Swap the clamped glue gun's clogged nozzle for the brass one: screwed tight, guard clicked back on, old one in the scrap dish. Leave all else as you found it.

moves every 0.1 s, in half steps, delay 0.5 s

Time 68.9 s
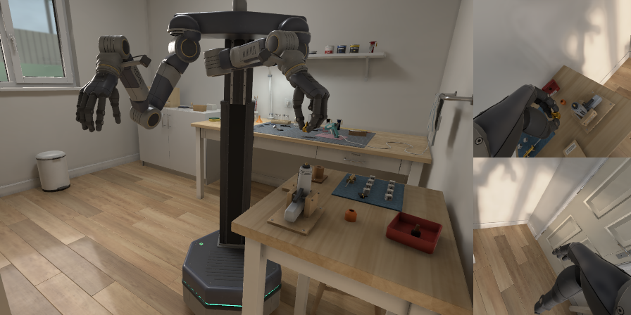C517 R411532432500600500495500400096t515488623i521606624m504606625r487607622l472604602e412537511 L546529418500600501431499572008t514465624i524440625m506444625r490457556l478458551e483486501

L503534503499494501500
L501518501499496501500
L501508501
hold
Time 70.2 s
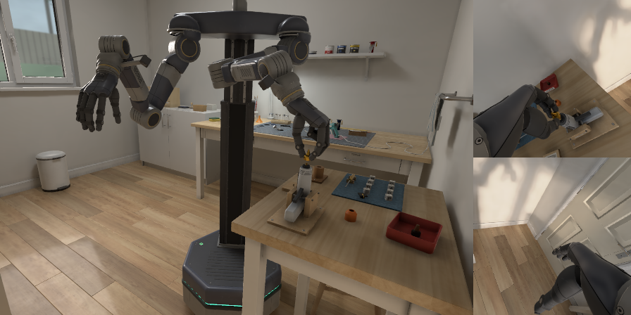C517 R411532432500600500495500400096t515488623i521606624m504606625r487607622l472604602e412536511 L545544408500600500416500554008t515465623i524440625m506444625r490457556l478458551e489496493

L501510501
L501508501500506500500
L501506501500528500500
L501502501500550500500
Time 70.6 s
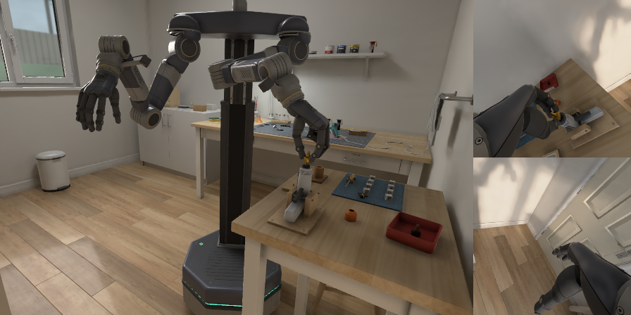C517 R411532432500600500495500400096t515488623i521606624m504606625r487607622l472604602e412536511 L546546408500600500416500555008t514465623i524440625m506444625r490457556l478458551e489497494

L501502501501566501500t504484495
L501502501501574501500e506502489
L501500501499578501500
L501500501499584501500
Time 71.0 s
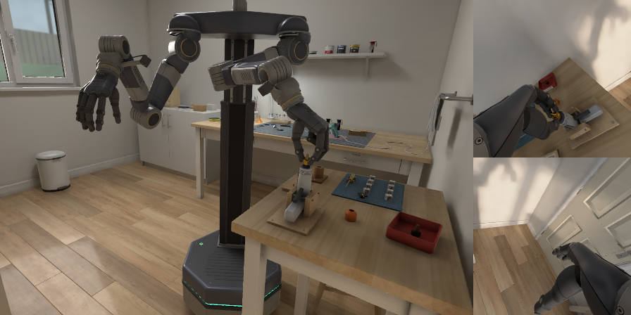C517 R411532432500600500495500400096t515488623i521606624m504606625r487607622l472604602e412536511 L546547408500600500419500558008t513466624i524441624m506445624r490457556l478458551e489498494

L500500500500588500500
L499500501500590500500e545524443
L499500501499590501500
L499500501499586501500
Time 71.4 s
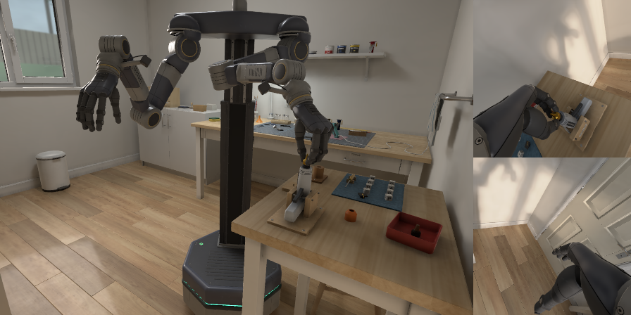C517 R411532432500600500495500400096t515488623i521606624m504606625r487607622l472604602e412536511 L546547408500600501464500593008t514466624i524441625m506445624r490457556l478458551e490498493

L500500503500584500500e557506439
L500500503501584501500
L500500503501584501500
L499500504500590500500e567502451
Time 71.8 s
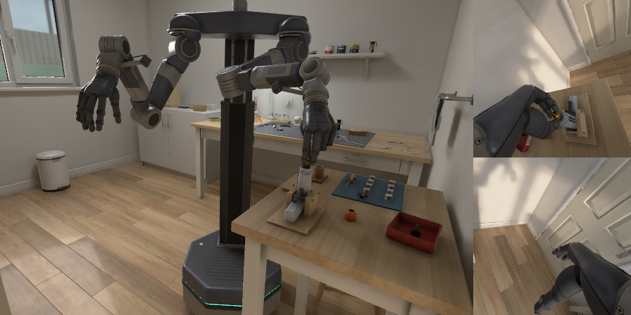C517 R412532432500600500495500400096t515488623i521606624m504606625r487607622l472604602e412537511 L546547408501600500529500596008t514466624i524441625m506445624r490457556l478458551e499504481

L499500504500596500500
L501500504501600501500e563478453
L503500506501600501500t505485495e540430447
L501500504501586501500e526418455
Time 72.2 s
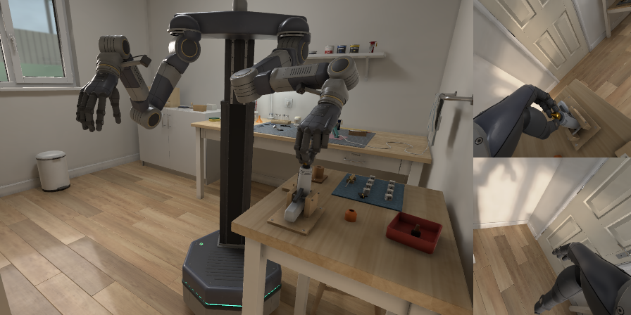C517 R411532432500600500495500400096t515488623i521606624m504606625r487607622l472604602e412537511 L546547408501600500580500560008t514466624i524441625m506445624r490457556l478458551e512505469

L501498504500566500500e520438472
L501498504499540499500
hold
hold
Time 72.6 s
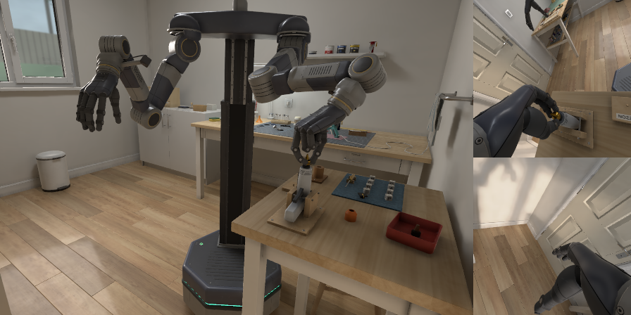C517 R411532432500600500495500400096t515488623i521606624m504606625r487607622l472604602e412536511 L546548408500600500600500498008t514466624i524441625m506444625r490457556l478458551e523503462

L503498506500498500500
hold
hold
L503496506e500490497
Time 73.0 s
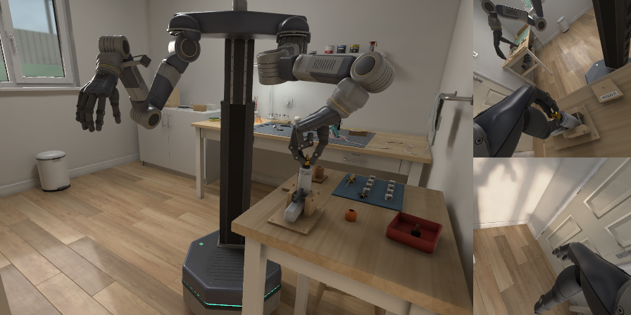C517 R411532432500600500495500400096t515488623i521606624m504606625r487607622l472604602e412536511 L545547407500600499590500457008t515466624i524441625m506445624r490457556l478458551e527491455

L503492506e499484496
L503492506
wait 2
L503494506501476499500t502487496i498509497m500503499
L503496506501450499500t501495499i499504499m500501500
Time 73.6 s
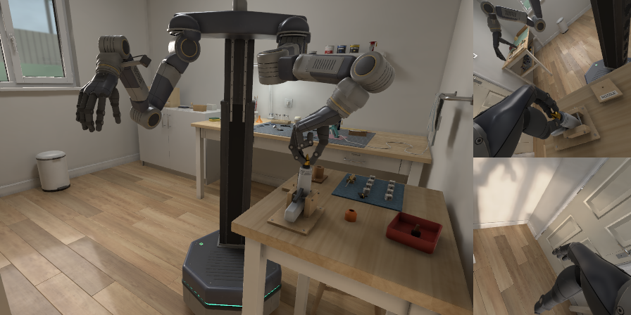C517 R411532432500600500495500400096t515488623i521606624m504606625r487607622l472604602e412537511 L545547408499600499590500457008t515466624i524441625m506444625r490457556l478458551e527489455

L501496504500424500500t500501500i500499500m500500499e463484514
L501498504499404499500t501502500i500498500m500499499
L500500503500398500500t501503500i500497500m500498499
L500502503500402500500t501496500i499501500m501502500r500503510l501503508e439480534
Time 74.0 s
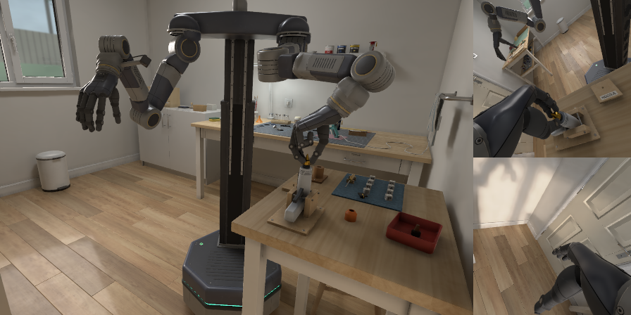C517 R411532432500600500495500400096t515488623i521606624m504606625r487607622l472604602e412537511 L545547408499600500591500459009t515466624i524441625m506444625r490457556l478458551e526489455

L501502501501408499500t501486497i499506499m500507498r500502508l501502507
L503502503501418499500t502478493i498511497m500510496r500500503l500500502
L500502503500438500500t504476490i498510496m499511494r500500497l501499498e456488535
L500502503500460500500t505476491i498511496m499512495r500500497
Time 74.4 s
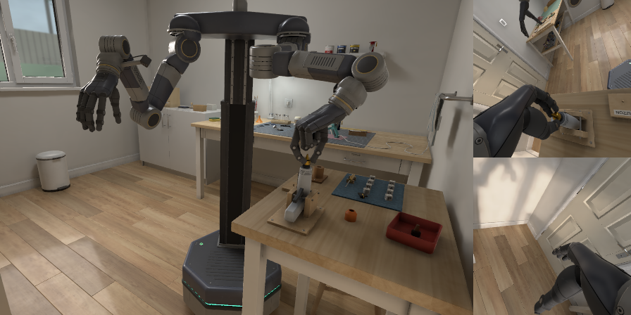C517 R412532432500600500495500400096t515488623i521606624m504606625r487607622l472604602e412537511 L546547408500600499598500518013t514468624i524439625m506441625r490457556l478458551e516486459

L500502503500494500500r500500497l501499498
L499500501500526500500m500511495l500500498
L497502503500556500500i498512496m500508496r500499497l500500498e537510469
L497502503500576500500
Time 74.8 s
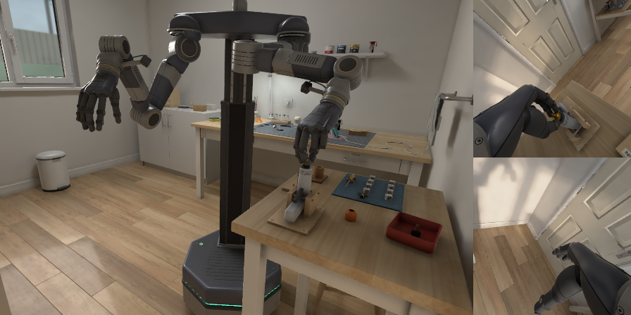C517 R412532432500600500495500400096t515488623i521606624m504606625r487607622l472604602e412536511 L546547408500600500567500574009t513466624i524440625m506443625r490459562l478460556e504483467

L497500503500590500500r500499498l500499498
L499502504500598500500e564520463
L499502504500602500500
L500500506501602501500i497513495m501506497r499499499l500499499
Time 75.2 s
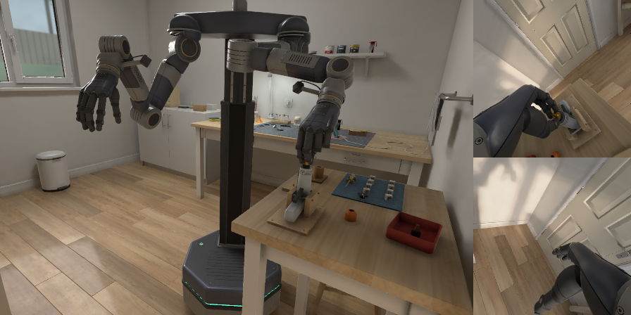C517 R412532432500600500495500400096t515488623i521606624m504606625r487607622l472604602e412537511 L546547408500600500569500573007t514465624i524440625m505446624r490459559l479460554e507483465

L500500506501584501500e548512481
L501502507500556500500t503483494i498510497m500504498r500499499
L503500509500510500500t500494498i499504499m499501499r501500500l500501500
L503500509500464500500t499501500i500499500m499499500
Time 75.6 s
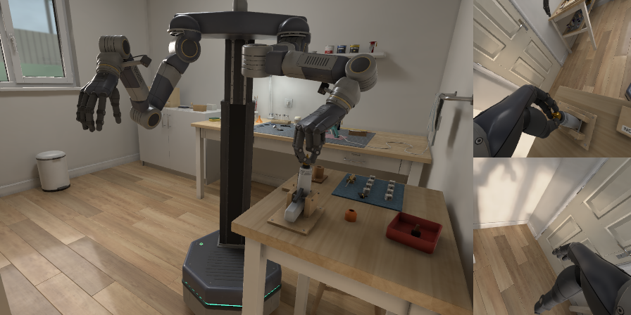C517 R412532432500600500495500400096t515488623i521606624m504606625r487607622l472604602e412537511 L546547407500600499599500514006t514465624i524440625m505447624r490458557l478459551e520488457

L501502507500426500500t500502500i500498500m500498500r500501501e463488514
L501502504500402500500t501502500i500496500m500497500
L501500504500396500500t501503500i500496500m500497500e442482529
L501500504500398500500t501504500i500498500m500492500r500502503l501502502
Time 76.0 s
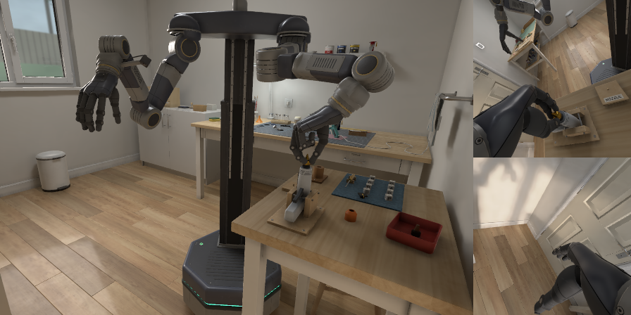C517 R411532432500600500495500400096t515488623i521606624m504606625r487607622l472604602e412537511 L545547407500600499593500463007t515465624i524439625m506447624r490457556l478458551e526489455

L501500504500406500500t501503500m501491500r500501506l501501505e440480539
L503500503500414500500t501501500m501494501r500501505
L501498501500418500500m501499501l500500502e444480546
L501498501500418500500r500500502l500500502
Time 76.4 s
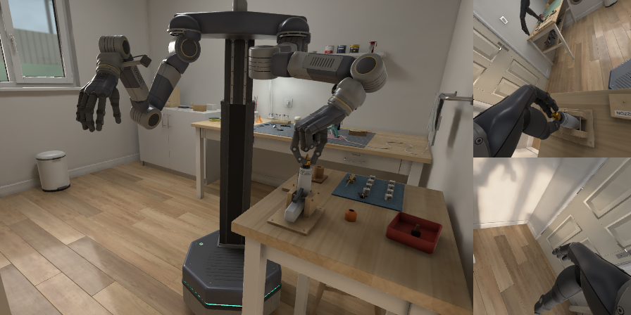C517 R411532432500600500495500400096t515488623i521606624m504606625r487607622l472604602e412537511 L545547408500600499599500510013t514468624i524437625m505443624r490458557l478459551e519487458

L501498501501416499500r500500502e445482559
L501500501501414499500r500500502l500500502e448478561
L501500501499418499500r500500502l500500502e457470556
L501500501499424499500e468454542
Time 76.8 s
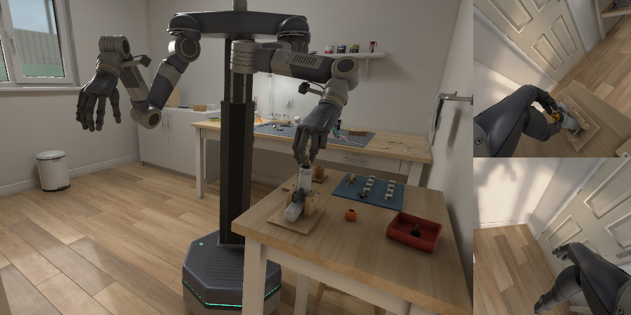C517 R411532432500600500495500400096t515488623i521606624m504606625r487607622l472604602e412536511 L546547408500600500562500579022t515472624i524435625m506434625r490460562l479460555e502482469

L503500503501428499500
L501498501501436499500l501500501
L501498499500442500500
L501498499500446500500
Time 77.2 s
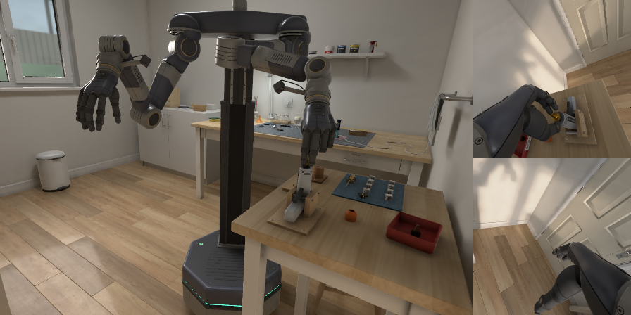C517 R411532432500600500495500400096t515488623i521606624m504606625r487607622l472604602e412537511 L545547408500600501502499600021t515472624i524435625m506435625r490460564l478460558e491477482

L501498499499446499500t500496500i500504500m500504500
L501498501499444499500t500495500i500505500m500505500
L503500503500448500500t500495500i500506500m500505500
L506500503500466500500t500495500i500506500m500505500
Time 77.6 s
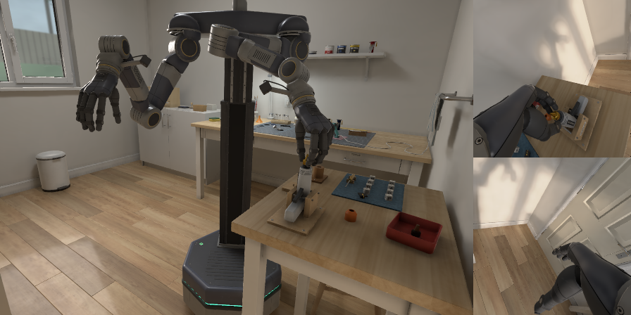C517 R411532432500600500495500400096t515488623i521606624m504606625r487607622l472604602e412536511 L545547408500600501453499588021t515472624i524435625m506435625r490460566l479460559e488470487

Lt500501500i500506500m500501500
Lt501494498i499502499m500503498
Lt502484494i498505497m499506496r500500498l500500498
L503500503500504500500r500500497
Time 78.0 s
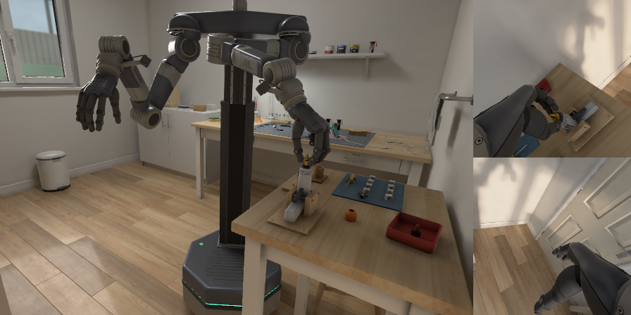C517 R411532432500600500495500400096t515488623i521606624m504606625r487607622l472604602e412536511 L545547408500600500425500566015t515469624i524438626m506439625r490460566l479460559e486478491

L501498501500524500500t501483495i498507498m500506498l500500497
L501498501499544501500t501482494i498509497m500507497r500500497
L504500501499554501500t501481494m500508497r500500497l501499498e503444483
L504500501500556500500t501481493i498510496l501499498
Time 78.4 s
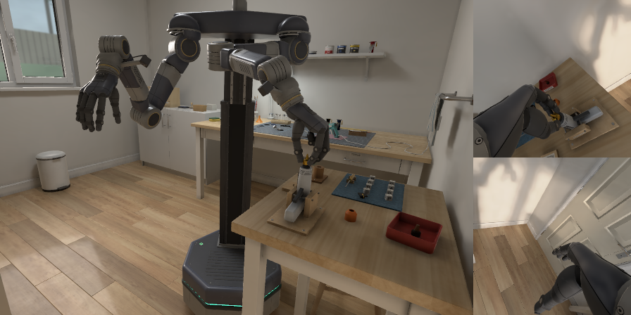C517 R411532432500600500495500400096t515488623i521606624m504606625r487607622l472604602e412536511 L545547408500600500416500554011t515468625i524442626m506441625r490460566l479460559e486482491

L503500503500556500500t501479492i498510496m500509496r500500497l500499498e513462476
L503500503500558500500t502477491i498511495m500510495l500500498
L503500503500562500500r499499497l500500498
L503500500500568500500t501477491l500500498
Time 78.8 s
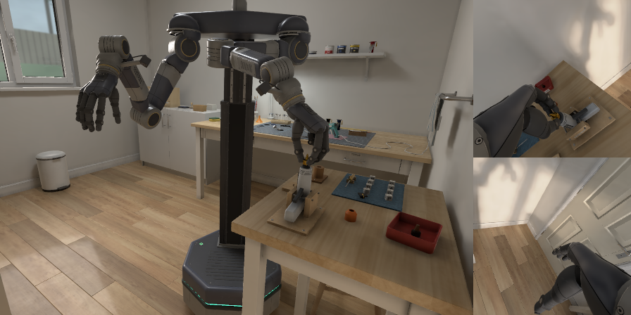C517 R411532432500600500495500400096t515488623i521606624m504606625r487607622l472604602e412536511 L545547408500600500430500572009t516466624i524442626m506441625r491460562l479460556e486474490

Re500502500 L503500500499572499500l500499498e525534459
L501500501497580500500
L501500501499588501500i497511496r500499499l500499499e550528437
L503500500501588501500
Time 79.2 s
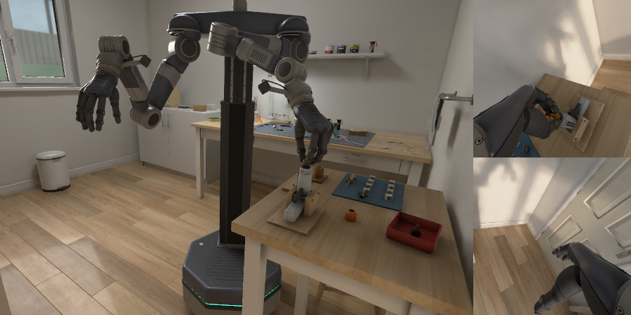C517 R411532432500600500495500400096t515488623i521606624m504606625r487607622l472604602e412536511 L545547408500600501466499594009t516466624i524442625m506442625r491460559l479459553e489470484

L501500501500584500500e560520441
L501500501500582500500
L501500501501586501500
L501500501501592501500e564520454
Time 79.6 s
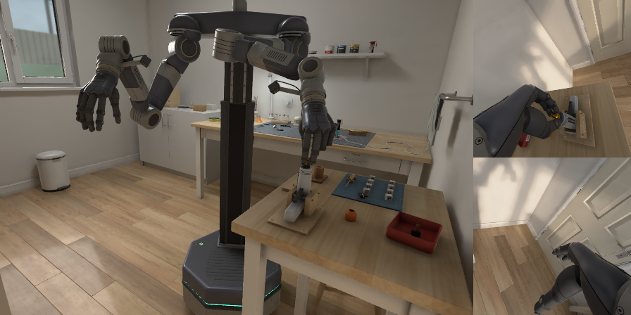C517 R411532432500600500495500400096t515488623i521606624m504606625r487607622l472604602e412537511 L545547408501600500522500598009t516466624i524443625m507442625r490459557l478458551e497477474

L501500501500600500500
L501498501500606500500
L501500501501606501500e564520471
L501500501503588500500
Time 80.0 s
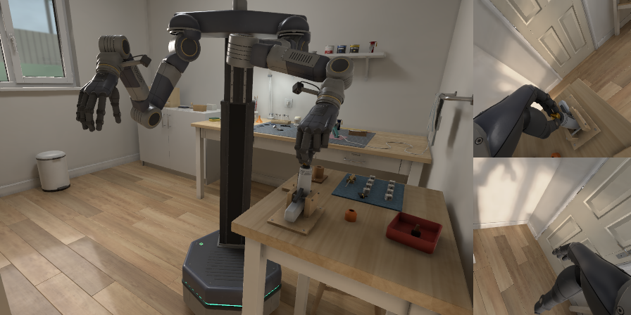C517 R411532432500600500495500400096t515488623i521606624m504606625r487607622l472604602e413536511 L546547408501600500575500566009t516466624i524442625m507442625r490458556l478458551e509482463

L501500504501558499500t500483494i498509497m499507497r500499500
L501500504500510500500t500494498i499503499m500502499
L500500503501466499500t500501500i500499500m500499500r500501500
L500500503501428499500t500502500i500498500m500498500r500501500e466480511
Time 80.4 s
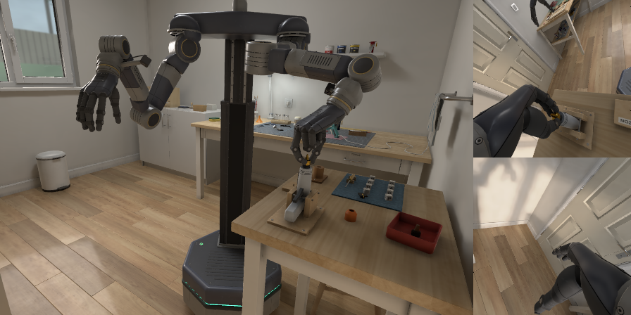C517 R411532432500600500495500400096t515488623i521606624m504606625r487607622l472604602e412537511 L546547408500600499600500496009t516466624i524442625m507442625r490458556l478458551e522486456

L500500503500402500500t500503500i500497500m500497500
L500498503500396500500t500503500i500497500m500496500
L500498503500400500500t500503500e442480534
L503498503500408500500
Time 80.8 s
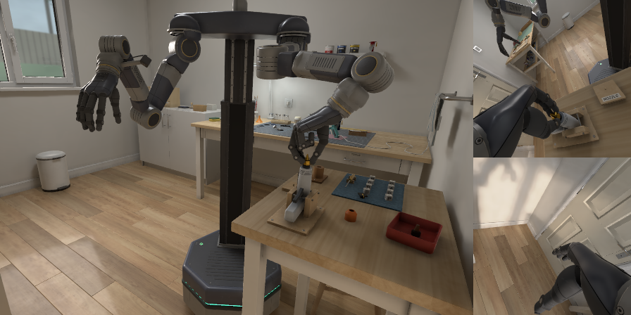C517 R411532432500600500495500400096t515488623i521606624m504606625r487607622l472604602e412537511 L546547408500600499595500470011t516466624i524441626m506441625r490457556l478458551e524487455

L503500503500414500500t500501500i500499500r500501502l500501502e443478542
L503500503500418500500m500499500r500501503l500501503
L501498501501420499500i500499500r500501507l501502506e443482553
L501500501501418499500l500501504e444476557
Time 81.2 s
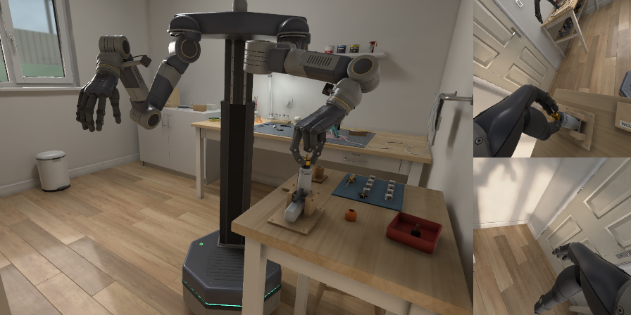C517 R411532432500600500495500400096t515488623i521606624m504606625r487607622l472604602e412537511 L545547408500600500595500531017t516470624i524438626m506438625r490458556l478458551e515484459

Re499498499 L501500501499414499500r500500504l500500503
L501498501499418499500r500500502l500500502
L503498503501426499500r500500502e474456539
Re501500499 L503502503501432499500t500497500i500504500m500503500r500500502l501501502
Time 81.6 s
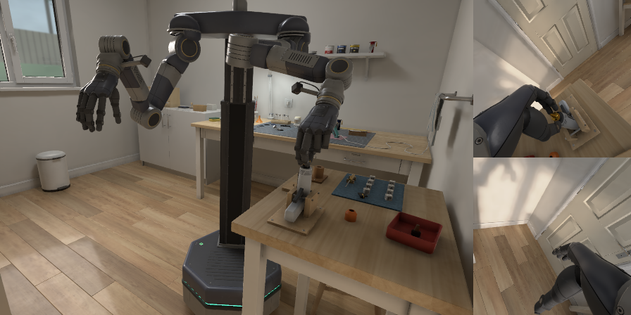C517 R411532432500600500495500400096t515488623i521606624m504606625r487607622l472604602e412537511 L546547408500600500548500587021t516472624i524436626m506436625r490459559l478459553e499478471

L501500499500438500500t500495500i500506500m500505500e496448515
L501498499499446499500i500506499
L501496499499450499500t499496500i500501499m500505500
L501498501500450500500t500501500m500505500e483560522
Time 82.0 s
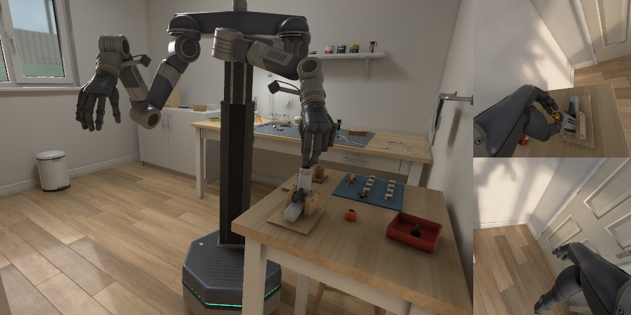C517 R411532432500600500495500400096t515488623i521606624m504606625r487607622l472604602e413536511 L546548408500600500488500599021t515472624i524435626m506435625r490460564l478460558e490470483

L503498503500448500500t501496499i499502500m500501499e484590527
L501500501500446500500t502487496i499507499m499505497r500500498l500500498
L501500501500470500500t502479493i498511497m499508495r500500497
L503500500500514500500t503477491i498512495m499511494r500500497l501500497
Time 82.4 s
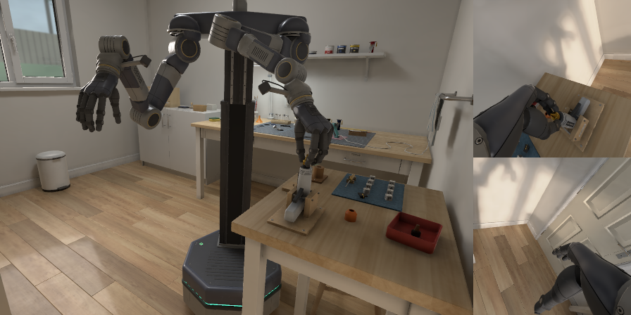C517 R411532432500600500495500400096t515488623i521606624m504606625r487607622l472604602e412537511 L545548408500600500447500585013t515468624i524441625m506440625r490460566l479461559e488466487

L503500500499544501500m500510495r500500497
L504500501499550501500t504477491i498512496m500510496r500500497l501499498
L503500500500550500500r500500497l500500498e517432469
L501500501500550500500r500500497l500500498
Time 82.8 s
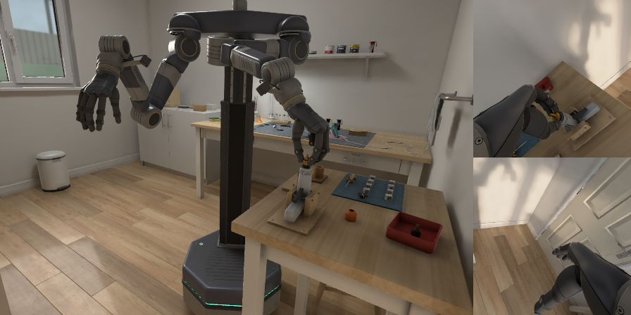C517 R411532432500600500495500400096t515488623i521606624m504606625r487607622l472604602e413536511 L545547408500600500420500560010t514466624i524441625m506441625r490460565l479461558e486480491

L501500501500552500500e520464472
L501500501500558500500r500499497l500499498
L501500501500564500500
L500500500500570500500
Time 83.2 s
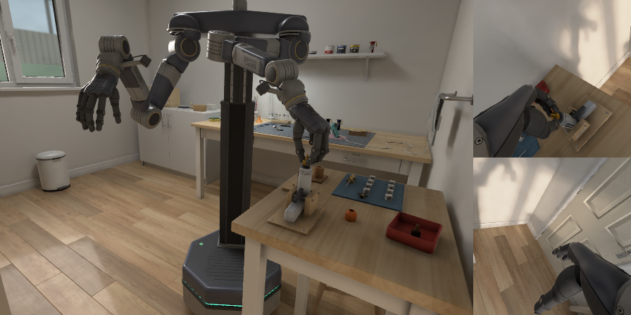C517 R411532432500600500495500400096t515488623i521606624m504606625r487607622l472604602e413536511 L545547408500600500441500581008t514466624i524442625m506442624r490460561l479460555e488468487

L500500500499578501500t505477491i497512495r499499499l500499499e535532450
L501500501499586501500
L501500501500586500500e553522440
L500500500500584500500m499509496r500498499l500499499
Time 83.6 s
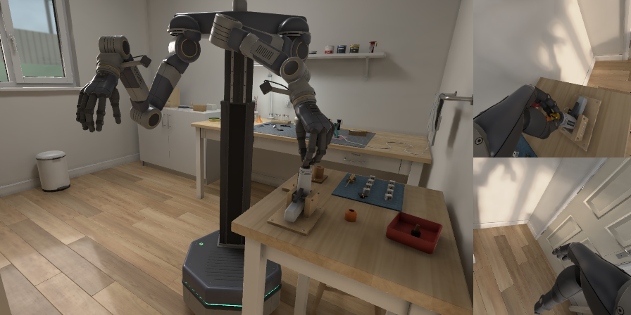C517 R411532432500600500495500400096t515488623i521606624m504606625r487607622l472604602e412537511 L546547408500600501478499597008t514466624i525442626m506442625r491460558l479460553e491467481

L500498503499582501500e559522449
L500500503499584501500
L500500503500590500500e563522456
L500500503500598500500m501506497
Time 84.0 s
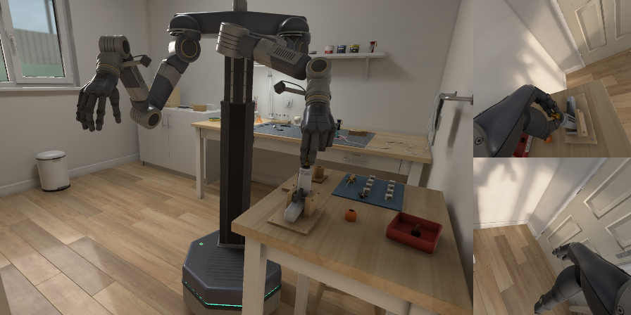C517 R412532432500600500495500400096t515488623i521606624m504606625r487607622l472604602e412537511 L546547408500600500537500593008t515466624i525443625m506443624r490459557l478459552e500473470

L500500503501604501500e564526466
L500500503501604501500
L501500504500586500500
L501500504500560500500t501482493i497511496m500506497
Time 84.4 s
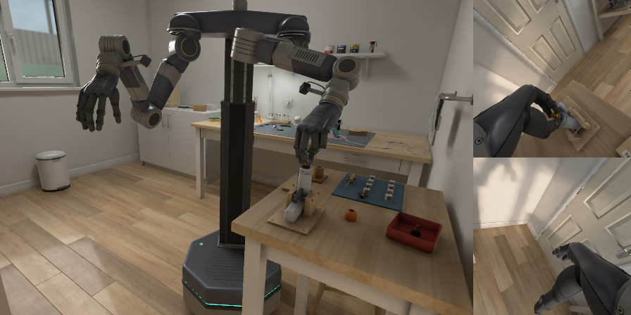C517 R412532432500600500495500400096t515488623i521606624m504606625r487607622l472604602e413536511 L546547408500600499585500553008t516466624i525443625m505444624r490457556l478458551e513478460

L501500504500514500500t500493498i499504499m500502499e510496496
L501500504500468500500t500501500i500499500m500499500
L501500504500428500500t501502500i500498500m500498500
L500500503500402500500t502503500i500497500m500498500e453482521
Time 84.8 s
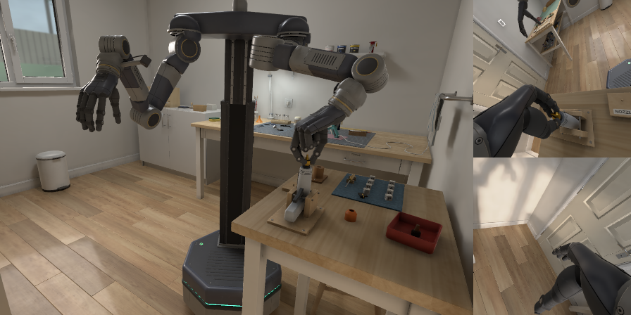C517 R412532432500600500495500400096t515488623i521606624m504606625r487607622l472604602e412537511 L545547408500600500598500479008t516466624i525442625m506443625r490457556l478458551e524484454

L500498503499394499500t501503500i500496500m500497500
L501498501499398499500t500504500i500495500m500495500r500501502l500500502e440472533
L501498501500408500500t499501500i499497500m500496500r500502506l501502505
L501500501500414500500t499500500r500501504l501504505e444476540
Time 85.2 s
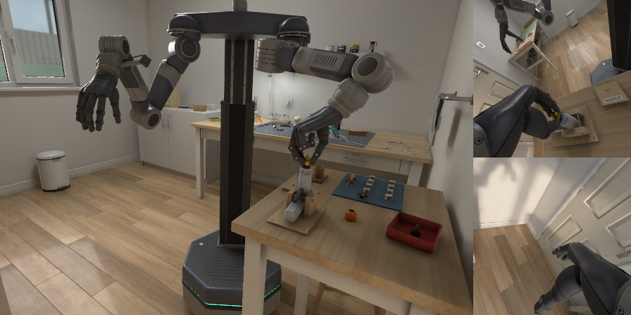C517 R411532432500600500495500400096t515488623i521606624m504606625r487607622l472604602e412537511 L545548408500600500598500480012t515468624i525441626m506441625r490457556l478458551e522482455

L501500501500418500500r500503504l501502505
L500498503500420500500r500502504l500500503e444482549
L501498501499416499500l500500503e444480557
Re499500499 L501500501500414497500
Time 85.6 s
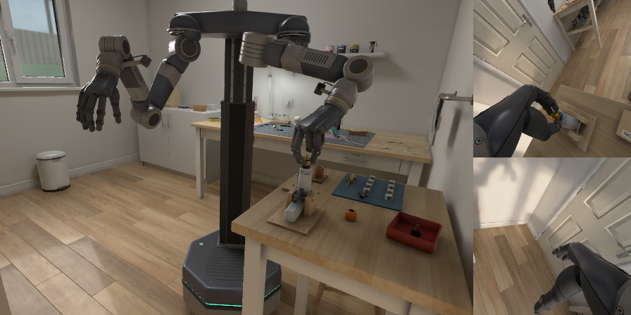C517 R411532432500600500495500400096t515488623i521606624m504606625r487607622l472604602e412537511 L546548408500600500584500554021t516472624i525436626m506437625r490458557l478458552e509477462

L501500501501420499500r500499501e460472553
L501500501500428500500r500499501e475456538
L501498501500432500500r500499501
L501500501501438499500e498454516
